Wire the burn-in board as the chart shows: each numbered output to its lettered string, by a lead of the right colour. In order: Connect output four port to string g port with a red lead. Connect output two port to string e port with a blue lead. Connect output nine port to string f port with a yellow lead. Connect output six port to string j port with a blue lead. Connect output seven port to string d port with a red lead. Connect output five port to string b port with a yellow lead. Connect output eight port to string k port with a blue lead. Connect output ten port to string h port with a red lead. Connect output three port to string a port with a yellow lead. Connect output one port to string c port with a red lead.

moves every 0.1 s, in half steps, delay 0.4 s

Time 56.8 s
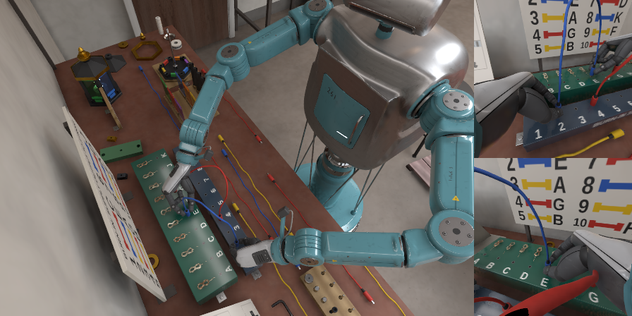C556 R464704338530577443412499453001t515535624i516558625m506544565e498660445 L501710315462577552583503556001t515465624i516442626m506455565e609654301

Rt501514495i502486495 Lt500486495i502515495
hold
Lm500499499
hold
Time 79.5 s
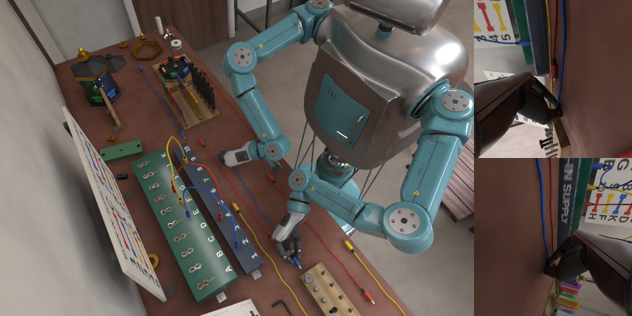C556 R491723400461565566413496452001t514535624i516559626m506544571e502650433 L541723310535564432587503549002t515466624i516443626m506456572e593661308

R497490497499500499500t501505499i501496498m500500499 L500494500501500501500t501489496i502512495m500500497
R493472493495500497500i501495498m500500498 L499474501505502503500i502513495m500500497
R485448489488500492500e482454522 L493448507514500506500t501490497i501511496m500500497
R477428489481498488500e474436540 L485428510521500508500t501493498i500507498m500500497
R465416491475498484500t501506499m500500499 L476416516526500511500t501492498i501508498m500499498e517452483
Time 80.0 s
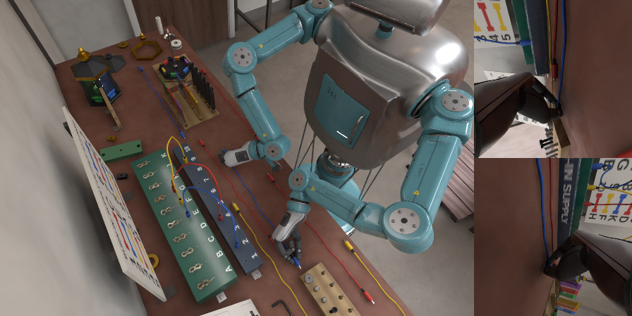C556 R491723400461565566413497452001t514535624i516559626m506544569e502650433 L541723310535564432587503549001t515466624i516443626m506456568e593661308

R455412495473500481500t501508498i501494498m500500498 L466412519532498515500t502491497i502509497e515454487
R449414497470500481500t501509497i501493498m500500497 L460414522533498516500t502490497i502511496e509460492
R446418500467500481500t501507498 L460420522533498516500t501493498i501507497e507466493
R448422501467500481500t501505499i501495499 L459422523533498516500t501494498i501505498m500501501e502468496
